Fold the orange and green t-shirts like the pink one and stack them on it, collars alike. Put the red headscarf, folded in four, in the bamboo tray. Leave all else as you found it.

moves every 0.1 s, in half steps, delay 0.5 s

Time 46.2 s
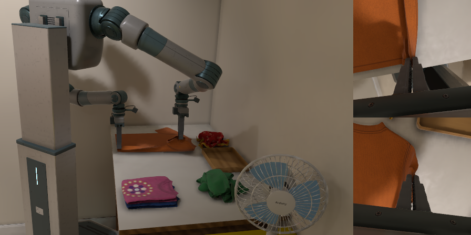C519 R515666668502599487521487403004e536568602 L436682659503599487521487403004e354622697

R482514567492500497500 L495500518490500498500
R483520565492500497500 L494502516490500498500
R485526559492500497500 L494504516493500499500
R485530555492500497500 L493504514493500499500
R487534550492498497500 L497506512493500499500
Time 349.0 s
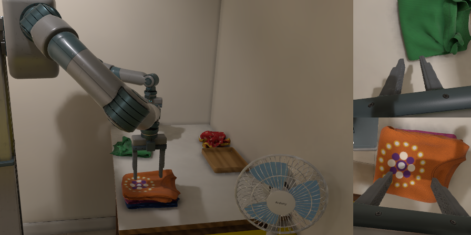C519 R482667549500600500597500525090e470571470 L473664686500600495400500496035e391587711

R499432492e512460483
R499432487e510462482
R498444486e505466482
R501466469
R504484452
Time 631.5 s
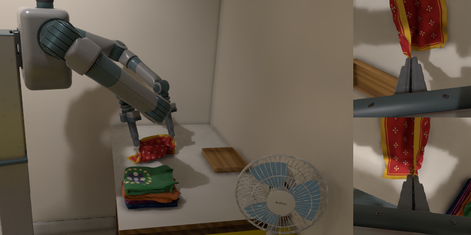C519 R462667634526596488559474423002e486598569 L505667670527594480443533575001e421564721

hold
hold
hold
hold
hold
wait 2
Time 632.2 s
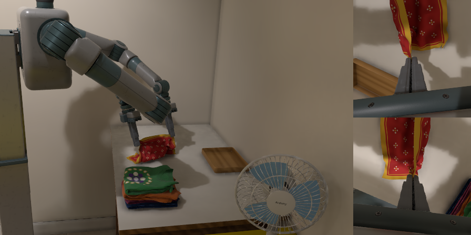C519 R462667634526596488559474423002e486598569 L505667669527594480443533575001e421564721

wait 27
R491506504499500498500e500490520 L492506506498500496500
R483514512497500497500e498482538 L485514516496500495500
R478520519494500496500e489486549 L479522521493500494500
R477520522494502496500 L479522523492500493500
R478522519494502496500 L479524521492500493500
R479524516494500496500 L481524517492500493500
R480526514494500496500 L484524514493500494500
R483528512494500496500 L486528513493500494500
R485528511494500496500 L486528513493500494500
R485528511494500496500 L486530513492500493500e482522504
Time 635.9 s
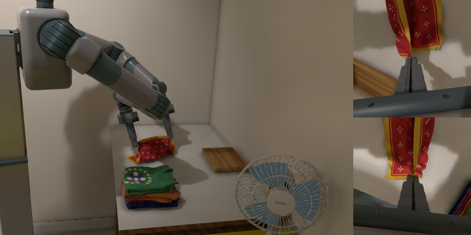C519 R459671638528595484558470424002e483597577 L502671673530592476444538574001e415567725

R485528511494500496500 L487528510492500493500e483524501
R486526508494502496500 L488526508493500494500
R490522507 L490522507494500496500
R492520506497500497500 L493518503496500495500
R493518503 L493518503
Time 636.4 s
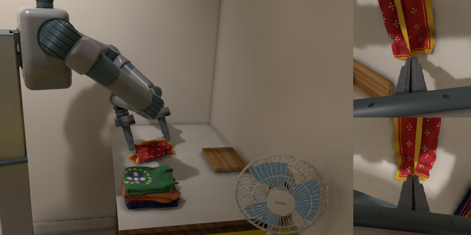C519 R455677641531593479557465426002e476600584 L499677677534589471446544572001e409572727

R493516503498500496500 L495516502498500496500
R493514503498500496500 L495512502
R495512502 L493510499497500497500
hold
R499502498 L499502498
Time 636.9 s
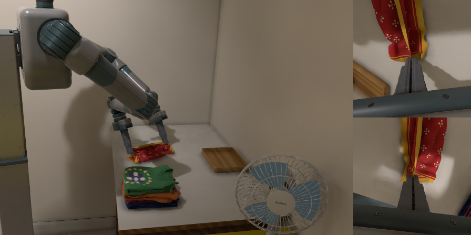C519 R453683643533591475555460427002e471602588 L497683679537586466448550569001e406577727

R499500498500500500500
hold
hold
hold
L497496497
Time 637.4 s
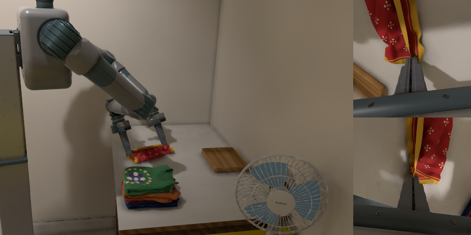C519 R452686644534590474555458427002e468603590 L496686680539585465449552568001e404579727

hold
hold
hold
hold
hold
hold
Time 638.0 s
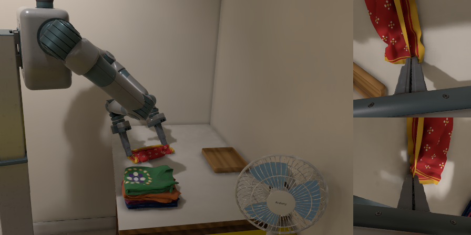C519 R452686644534590474555458427002e468603590 L496686680539585465449552568001e404579727

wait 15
R499498498500500500510 L499498498500500500510
R499496498500500500509 L497498499500500500509
R497496499 L496496500
R496496500500500500506 L494496501500500500506
R494496501 L495494502
R494496501500500500506 L495496502500500500510
R492496501 L493494503
R492494501 L493494503
R490488502 L494488505503500501500
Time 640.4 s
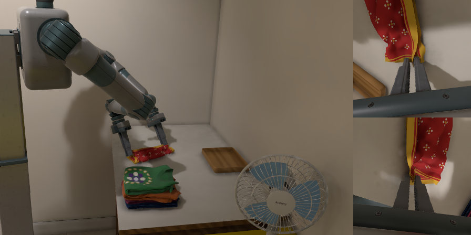C519 R451686644534590474555458427016e468603590 L496686680539585465449552568012e403579727

R487482501503500501500 L494482505503500503500
R487472501503500503500e512488503 L492470506506500504500
R487464501506500504500 L490464507506500504500
R487460501 L492460506506500504500
R489462501504500505500e521478503 L493460503504500505500
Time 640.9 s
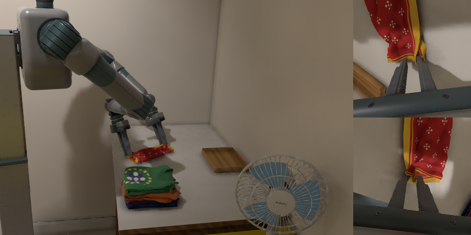C519 R450685645534590474555458428022e467603591 L495685682539585465449552568022e402578728

R495464498507500506500e530470499 L495464498508500507500
R500466496512500508500e541466488 L498468495510500508500
R505470491513500509500 L500470487514500511500
R509472487513498509500 L501470482515500513500e543466487
R513474485513498509500 L503470477517498512500e545466484
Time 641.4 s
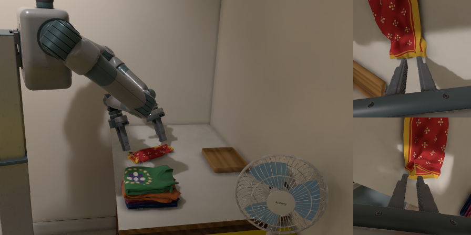C519 R447678646532592477556462426022e470600591 L493678684536588468447548570022e402572731

R517472484515498509500 L503472477517498512500
R522474481515500509500 L504474470517500512500
R528474479515500509500 L505474467515500513500
R530476475515500509500 L506474460515500513500
R534476474516498510500 L506476455514498511500
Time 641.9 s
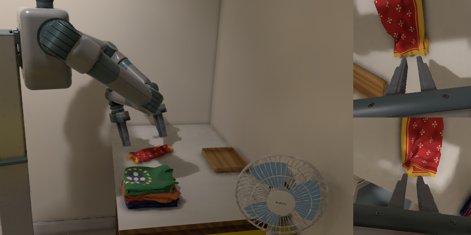C519 R449672645526595486559472424022e479595585 L493672681529593477443536574022e408565730

R539480469516498510500 L509478452516498510500
R540480471513498509500 L507478453516500510500
R529486478 L506484464510500508500
R514492487503500503500
hold
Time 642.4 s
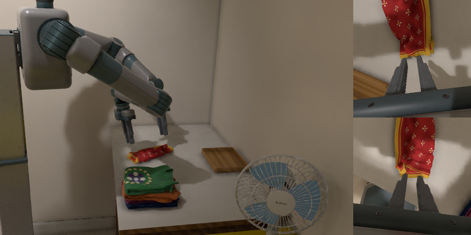C519 R455666640520598497560485422022e488593572 L495666674521597488440523577022e419560725

L496498500
hold
R499500503 L497500499
R508512518499500503500 L496512506501500502500
R517524538498500505503e494496531 L494524516501500506503
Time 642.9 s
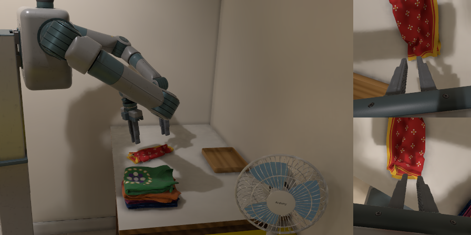C519 R460664636515599503562493421022e493591562 L496664668516599495439514578022e426558719

R525532555496500506500 L491532524
R527532558494500507500 L491534528501500506500
R523532555494500507500 L490532526501500506500
R522530547494500507504 L490532522501500508503
R518530540496500506500 L492530517501502508500e509516485
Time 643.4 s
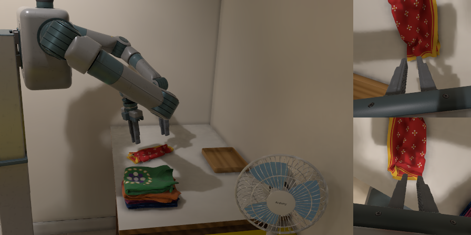C519 R461666639514599502562493421025e492591564 L495666669514599495439513578025e426559719

R515528533496500506500 L495528513501500508500e510516482
R511528524496500506500 L498526510501500506500e510516482
R507526515496500506500 L498526505501500506500
R503526507 L496526502
R501524502 L498524501
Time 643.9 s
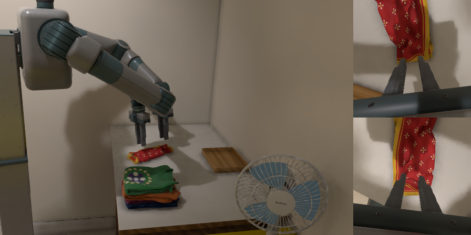C519 R467673651508600497562493422029e489591574 L494673675509599495438510578028e426563717

R499522498 L497522499500500500500
R499522498 L499522498
R497522499 L498522496
R497522499 L499522498
R499522498 L499520498
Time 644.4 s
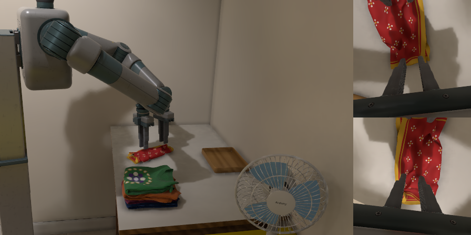C519 R469680655504600495562493422029e485593578 L494680677505600495438507578028e427566714

R501520497 L499520498
R499518498 L499518498
R501516497500500500513 L498516496500500500513
R500510496501500502500 L502510495503500501500
R503504492503500501509 L503504492503500501509
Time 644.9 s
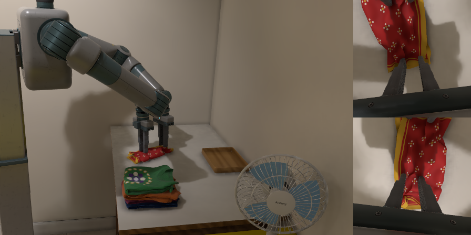C519 R468685655505600495562493422029e483595578 L494685677504600495438507578028e427570713

R506500489503500503500 L506498489503500501500
R507500486503500501508 L506498489503500501508
R508500488 L506498489
R506500489501500502509 L507498490503500501508
R506498489 L505498491
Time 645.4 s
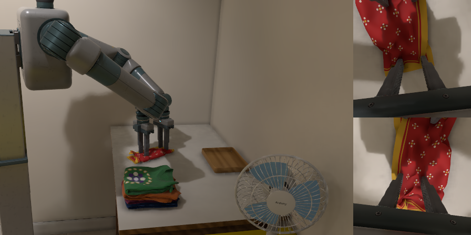C519 R469688655504600495562494422051e482597578 L494688676504600495438506578050e428573710

R506500489501500502508 L506498489501500502508
R508498488 L506498489
R508498488502500499508e509494491 L506498489501500502509
R506498489 L506498489
R506498489502500499509 L506498489502500499508
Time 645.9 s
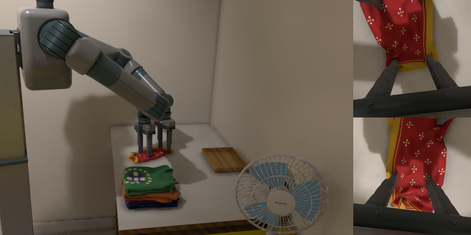C519 R471688653503600497562496422068e484597575 L496688674503600497438504578066e430573708

R506498489 L506498489
R508500488501500502505 L506498489502500499505
R507498490 L506498489
R507498490 L504498489
L504498494
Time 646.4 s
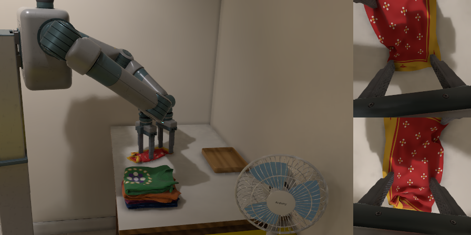C519 R472688651503600498562497422093e486596572 L497688672502600497438503578091e432574705

hold
L499498498
hold
hold
R499484498 L497482499e507486501
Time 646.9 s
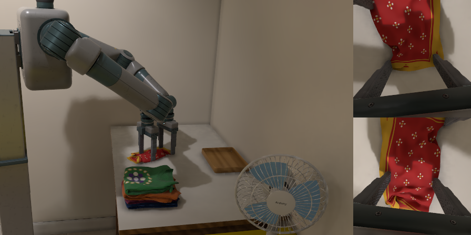C519 R474688649502600498562498422098e487596570 L499688670502600498438503578096e433574703

R499470498 L497468499
R499460498 L499458498
R498460496 L497460499
R497466497 L497466499
R497474499500500500495 L497472499501500502484
R497482499501500497500 L487482495497500503500
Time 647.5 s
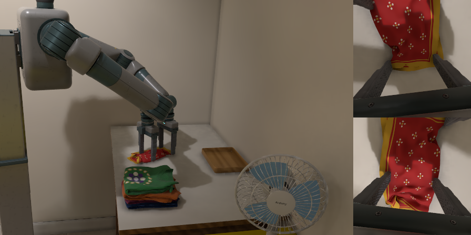C519 R474686649502600498562498422098e488595569 L499686670502600498438503578096e434572704

R497488499505500496491 L478488495495500504469
R496492500506500495500 L462490493494500505500
R491494500506500495494 L448492491494500505484
R489496501506500493500 L438492489494500505500
R487496500506500493494 L438494489494500505485
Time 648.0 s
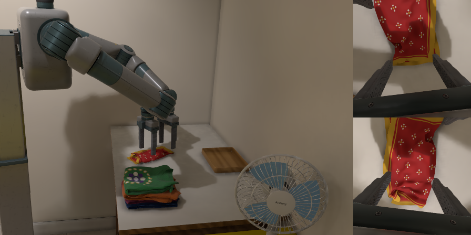C519 R474680648502600498562498422093e490593569 L499680670502600498438503578081e434568706

R489496501506500493500 L448496491493500508500e482500519
R487494501506500493495 L462498493493500508500e490500511
R487496501507500492500 L478500495
R487496500508500494494 L489504496
R487496500506500495500 L495512498
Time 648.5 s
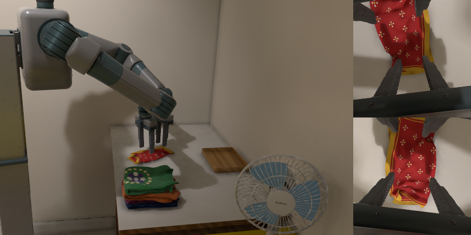C519 R472679649507600503562498422076e490593567 L488678668498600493438504578032e428567713

R487496501506500495495e500500500 L497520499
R486496502506500493500 L499526498
R487496501507500492494 L499532498
R489496501506500493500 L499536498
R491498500506500493495 L499536498500500500512
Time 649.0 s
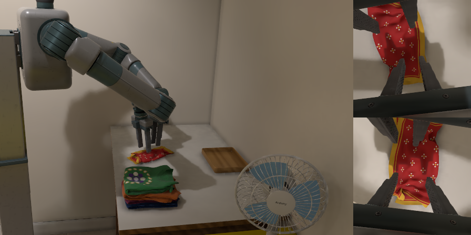C519 R470678649511599508562499422065e490595565 L483679668495599490438505578032e426567715

R493498499506500493500 L500524496
R493498499506500495500 L503512492502500499510
R497498499505500496500 L506500489
R497500499 L506498489503500501508
R499502498 L506498489
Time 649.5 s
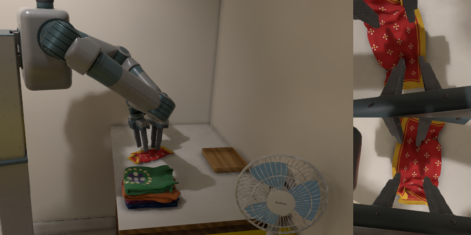C519 R468678650517598512562499422049e489595565 L483686668495599490438505578043e427572712

L506498489503500501509
R499502498 L506498489
R497504499 L506498489503500501508
R497506499 L506498489
R497506499 L506498489500500500509
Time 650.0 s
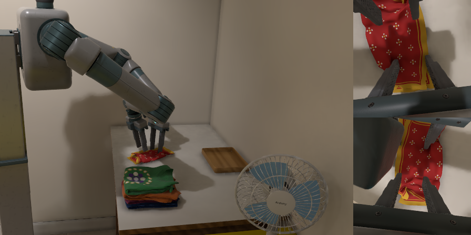C519 R467678650519597515562500422049e489596564 L484688666494599491438504578061e428573710

R499506498 L506498489
R499506498 L507498490500500500505
R499510498 L506498489
R499514498 L507498490
R499518498 L503498492
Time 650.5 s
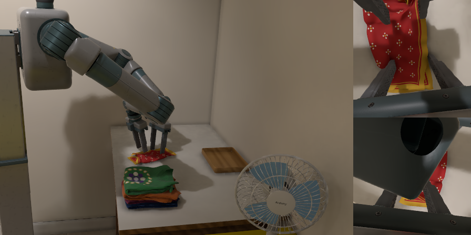C519 R467679650519597515562500422049e488597564 L486688664493599492438502578087e430574707

R497522499
R497524499 L498498496503500501500
R497524499 L497498499503500503500
R499518498 L499498498
R498512496
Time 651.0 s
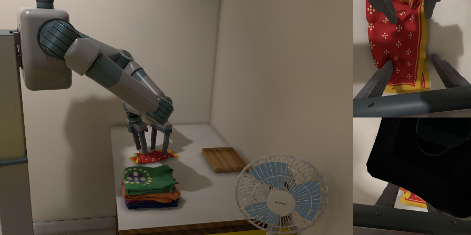C519 R467682650519597515562500422049e487598564 L488688662493599492438502578092e431574705

R497506497
R495502494
R490500493
R489498490e503496497
R486498489
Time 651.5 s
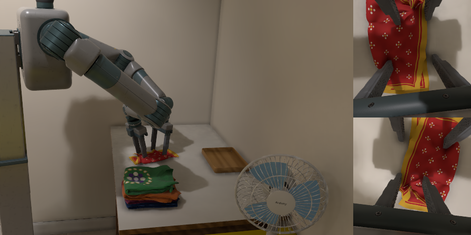C519 R467687650519597515562500422049e485601564 L488688662492599493438500578092e432574704

R483498486
R479498483
R476498482
R476498482 L497498499
R474498481
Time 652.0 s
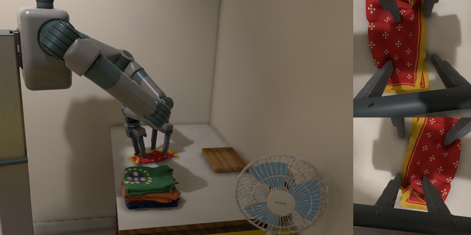C519 R465687648519597515562500422049e485601563 L488688662492599493438500578092e432574704

R475500478
R473500479
R475500478
R475498478
R476498480e499502494
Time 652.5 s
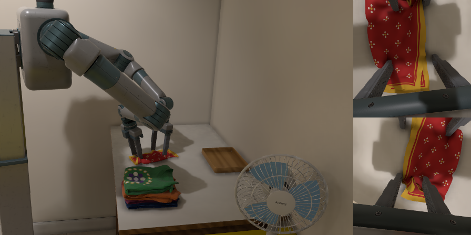C519 R461687645519597515562500422049e484602561 L488688662492599493438500578092e432574704

R476498482
R477498484
R480498485
R483500486
R486498489
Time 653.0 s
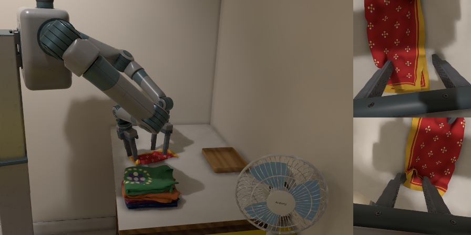C519 R455687640519597515562500422049e483605558 L488688662492599493438500578092e432574704

R489494490499500503500
R490488492
R490480493497500503500
R491472495495500504500
R493462494495500504500
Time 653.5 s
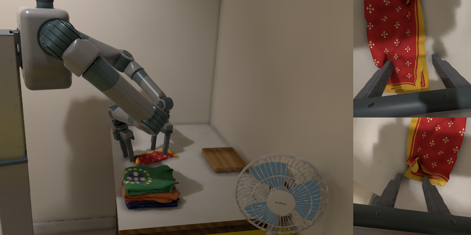C519 R451687637519597515562500422049e483606557 L488688662492599493438500578092e432574704

R494456496495500504500
R493454494495500504500e519478507
R496456495497500503500e519478509
R497468497
R497484497499500503500
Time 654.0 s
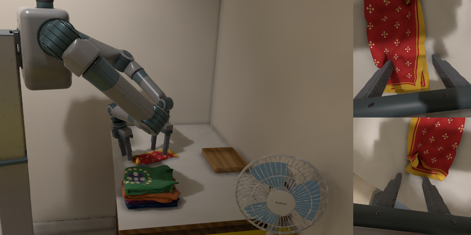C519 R450684636517598513562500422049e483605557 L488688662492599493438500578092e432574704

hold
hold
hold
R505500502500500500497 L497484499
R510500507500500500494 L497470499e507480506
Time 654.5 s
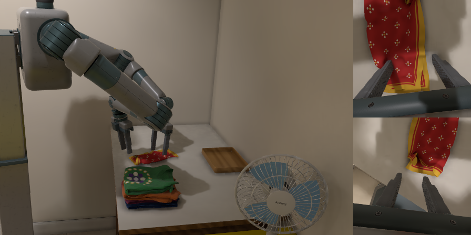C519 R449675635514598511562500422049e487601558 L488688662492599493438500578092e432574704

R513500509 L500462500
R513502509500500500497 L499462498
R513504509 L497470499
R513504509498500501497 L497476497500500500488
R510506508 L495484489497500503500
R510506508500500500497 L490490478493502510477
